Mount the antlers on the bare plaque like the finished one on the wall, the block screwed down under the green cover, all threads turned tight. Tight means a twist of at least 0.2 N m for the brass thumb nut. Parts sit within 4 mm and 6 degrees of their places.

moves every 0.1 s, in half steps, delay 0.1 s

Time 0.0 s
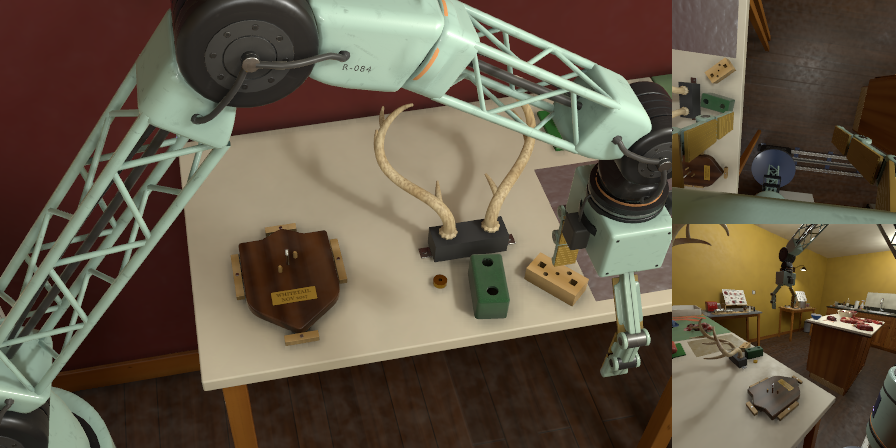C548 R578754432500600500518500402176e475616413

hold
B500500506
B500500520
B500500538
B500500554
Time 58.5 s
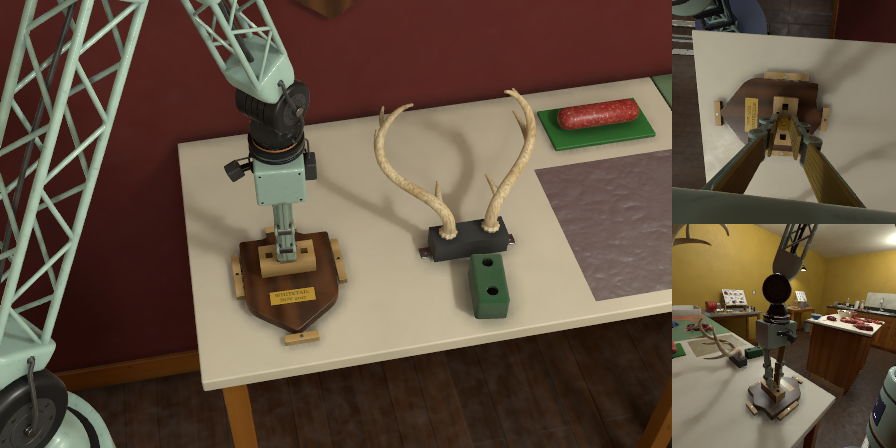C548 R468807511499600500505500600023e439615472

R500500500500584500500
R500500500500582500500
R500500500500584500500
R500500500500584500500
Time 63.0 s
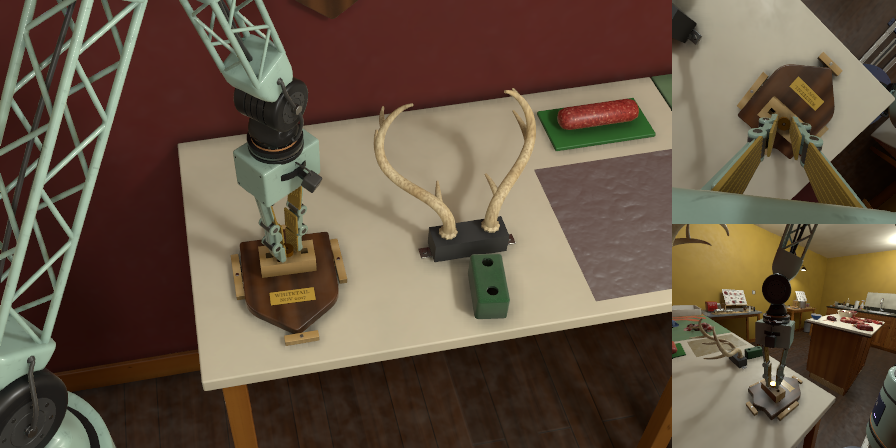C548 R468807511500600499423500436025e439616472

hold
hold
R500500500501502498540
R500500500501502498540
R500500500500502500540
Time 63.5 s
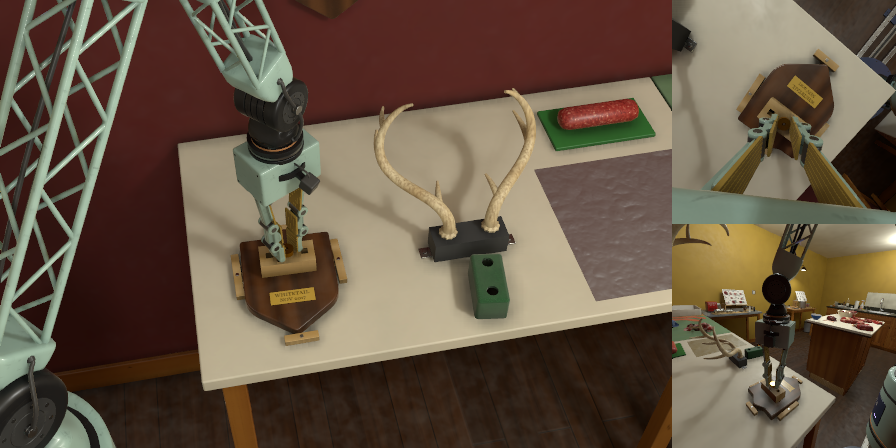C548 R468807511501600499422500437025e438616472

R500500500500502500540
R500500500500502500540
R500500500500500500529
R500500500
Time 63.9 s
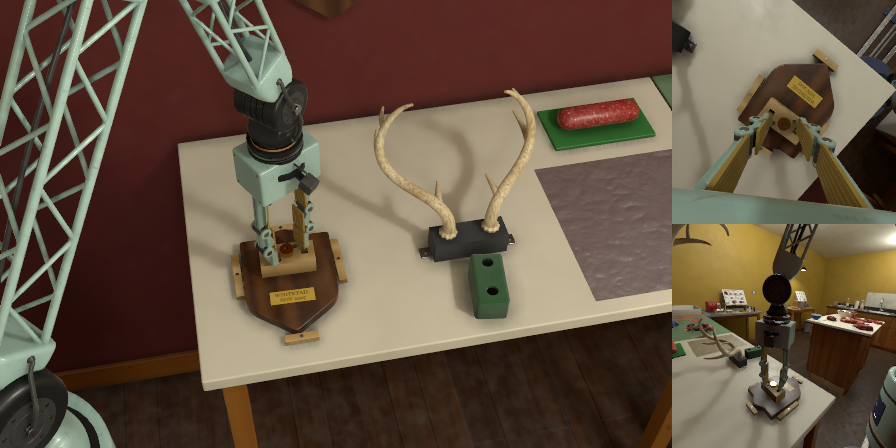C548 R468807511500600499421500438069e438616472

hold
hold
hold
R500474500500492500500
R506450499500482500500
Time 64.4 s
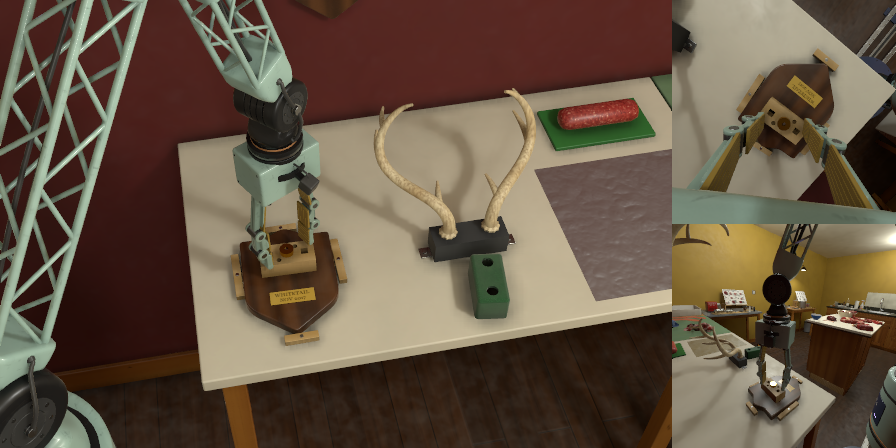C548 R468807511500600499422500437077e438615471

R522430497500460500500
R545432494500442500500
R568446489499432502500
R585466484499430502500
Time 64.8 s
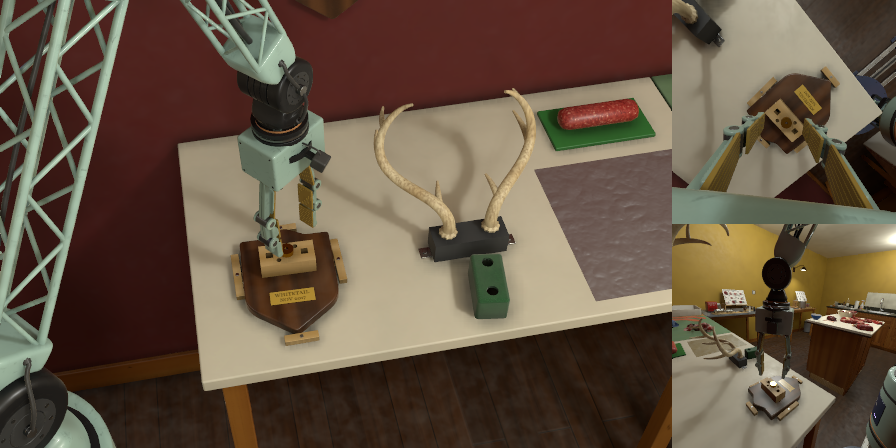C548 R474794510501600500445501416077e435608461

R598490486497430500500
R598498486498430499500
R598502486500430497500
R599502482500430497500
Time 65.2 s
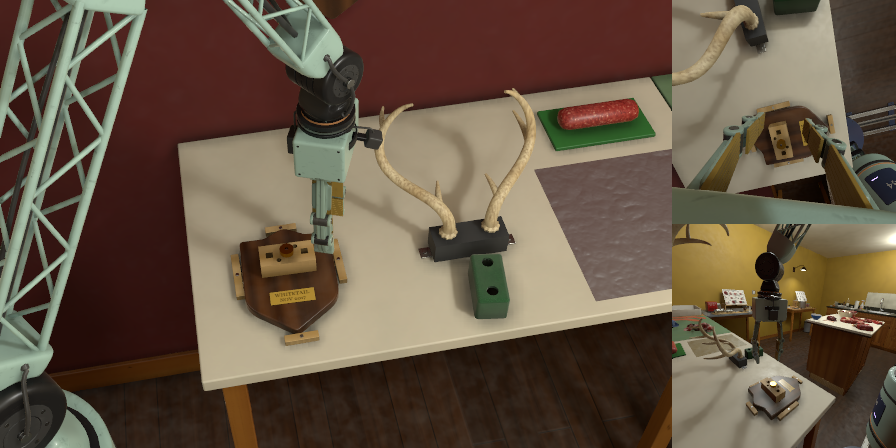C548 R493791508499600500493500400077e445612458

R598502484500430497500
R598502484498430496500
R598502484499430494500
R599502485501430496500
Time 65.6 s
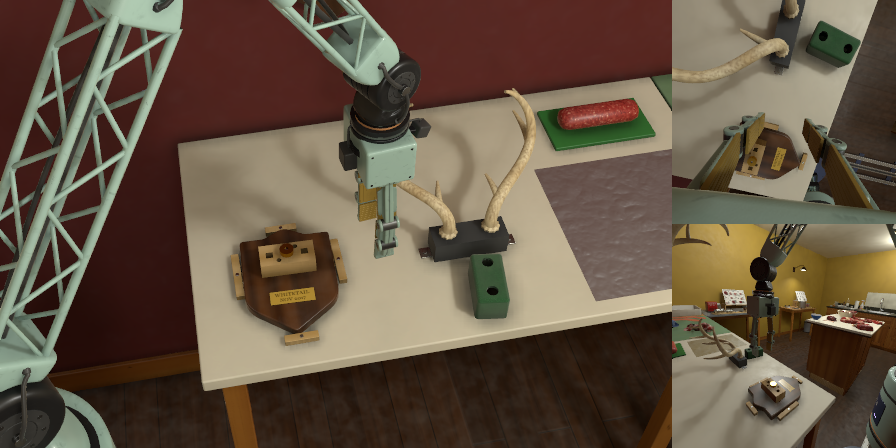C548 R513791504499600500542501409077e456616456

R600502483500432497500
R599504485498432496500
R596502485499430494500
R596502482501430496500
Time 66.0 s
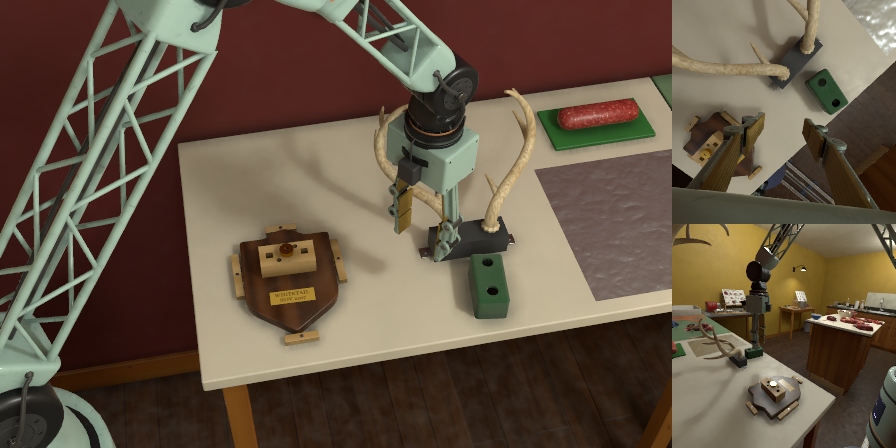C548 R533791501498600500580501440077e467622455

R598506484500432497500
R595514484500434497500
R581528489501440496500
R563542490501450496500
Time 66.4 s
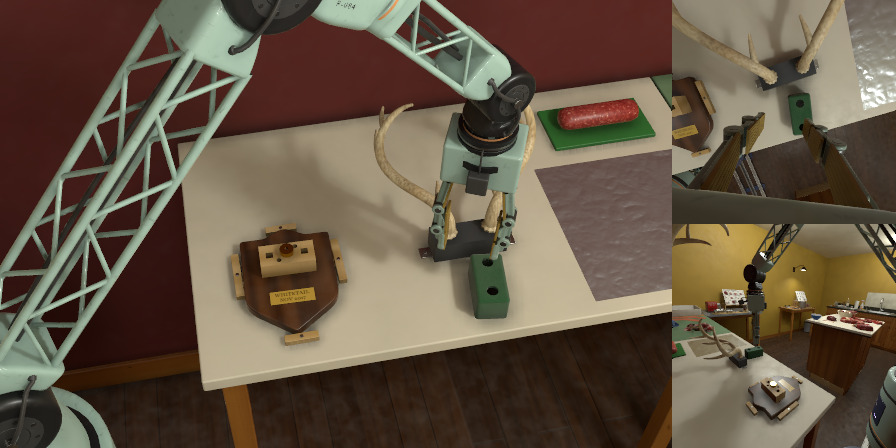C548 R552792498498600500599502485077e479630454

R536546495499470494500
R515538496
R502522501
hold
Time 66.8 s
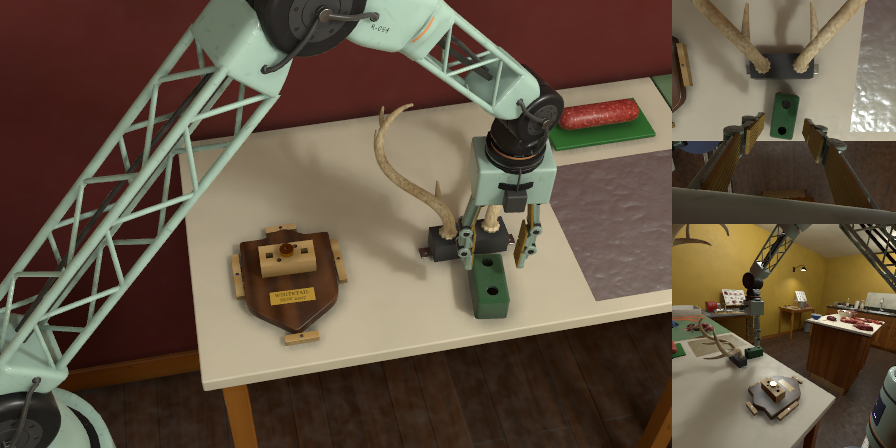C548 R559800497499600500600501504077e484635455

hold
hold
hold
R498518499
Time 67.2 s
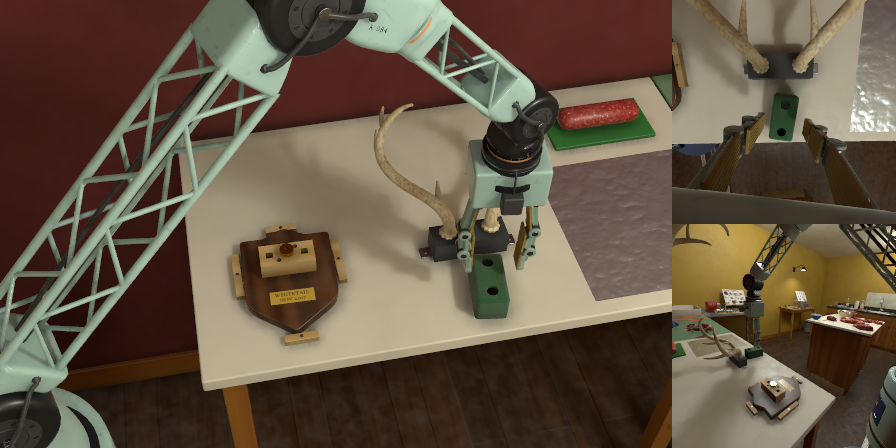C548 R559801497500600500600500503077e484635455

R498536499
R498544499
R500536500
R500530500
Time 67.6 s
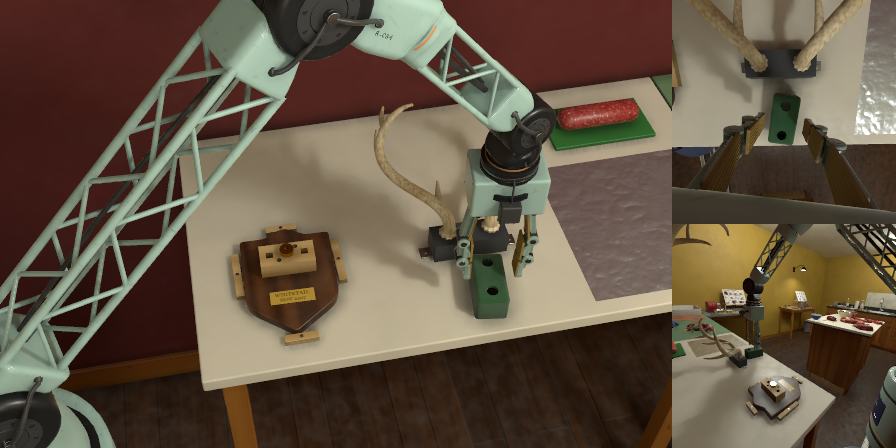C548 R559807497500600500600500503077e487639457

R502530501
R500528500
R500526500
R500518500
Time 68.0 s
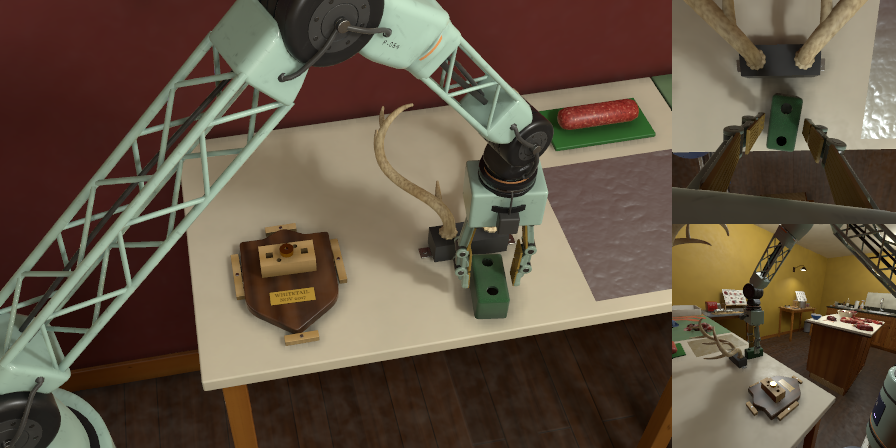C548 R559813497500600500600500503077e489642458

R500506500
hold
hold
hold
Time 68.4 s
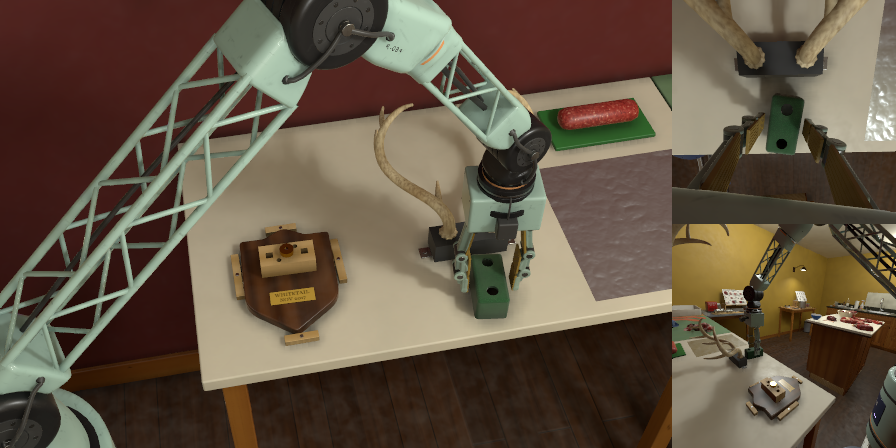C548 R559815497500600500600500503077e490642458

R500500500502500501481
hold
hold
hold
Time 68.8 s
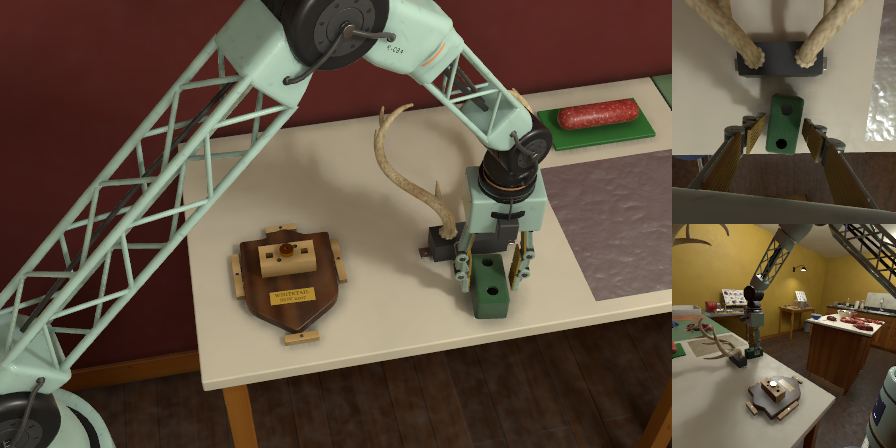C548 R559815497500600500600500503062e490642458

hold
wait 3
R498478499500506500500
R488456499500512500500
R461444498500524500500
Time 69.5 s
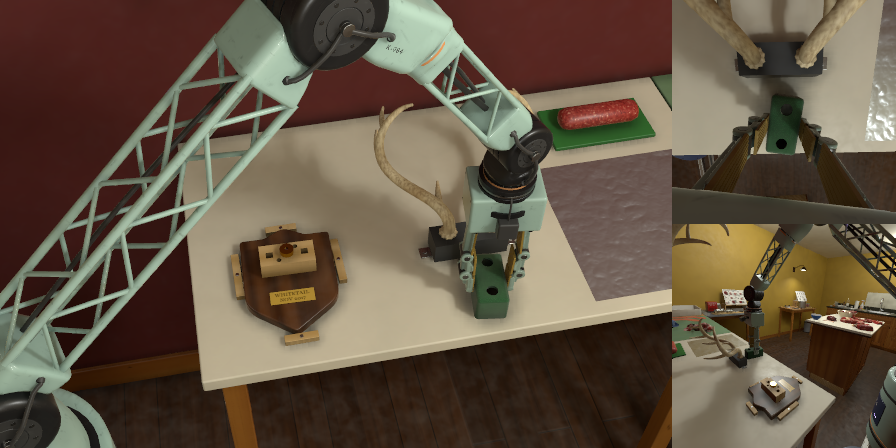C548 R559812497500600500600500501058e488640457

R430454497500536500500
R405466496499544502500
R393472499499546502500
R388480506499548502500
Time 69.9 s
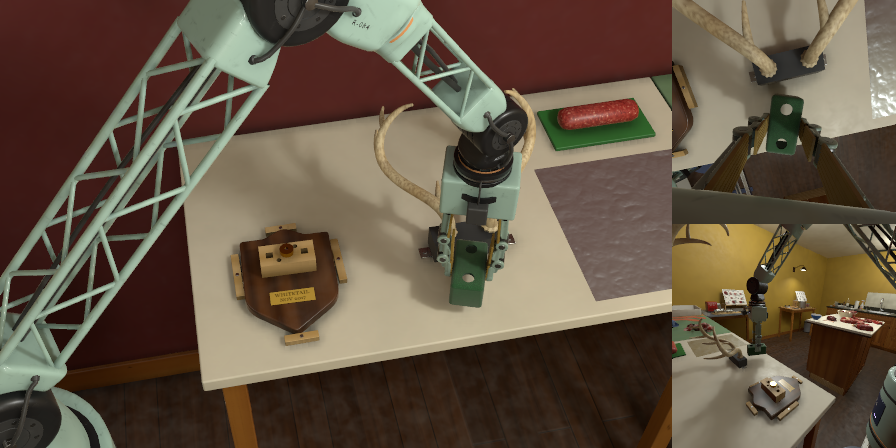C548 R543803496501600501597499475058e475628455

R386480509498550503500
R386478514499548504500
R388480516501548506500
R387480517501548506500
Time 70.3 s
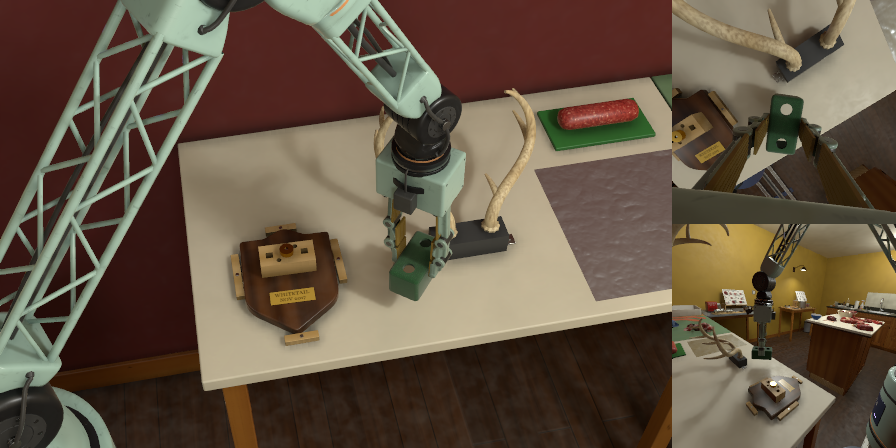C548 R517799499502600501579499439058e460618456

R390480520499548504500
R388480523499548504500
R388480526501548506500
R391480528501548506500
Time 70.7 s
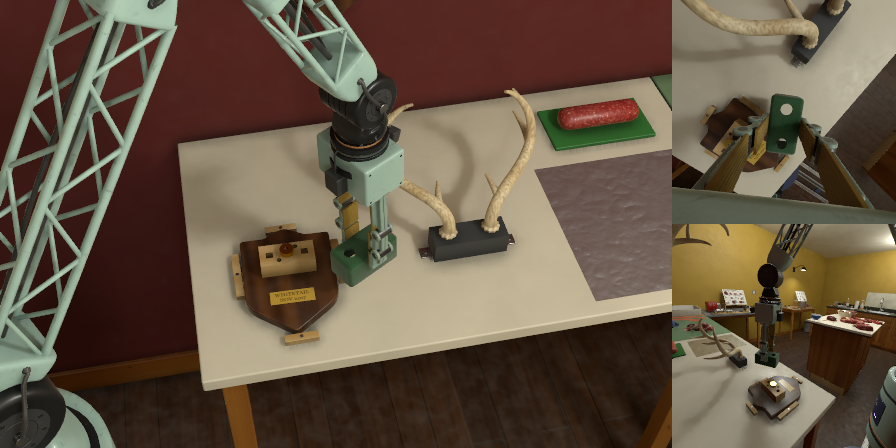C548 R497795502503600500557499418058e445611458

R393482532501548506500
R397488533501546506500
R409498531501540506500
R436518525501528506500
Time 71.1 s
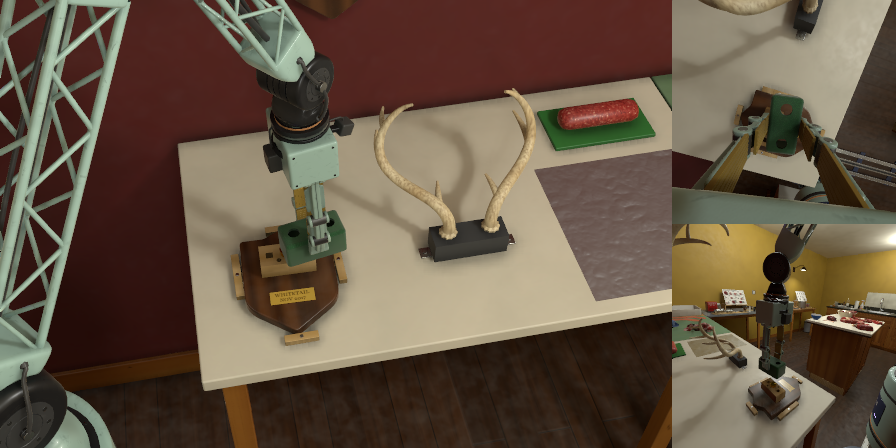C548 R476792508503600500527499404058e432607460

R461536515501516506500
R484544508
R495538504
R500522500
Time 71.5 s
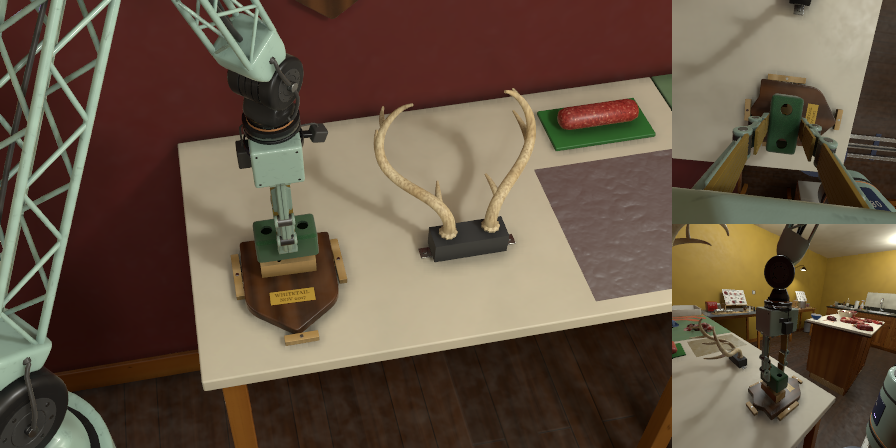C548 R468799511501600499516499401058e434611467

hold
hold
hold
hold
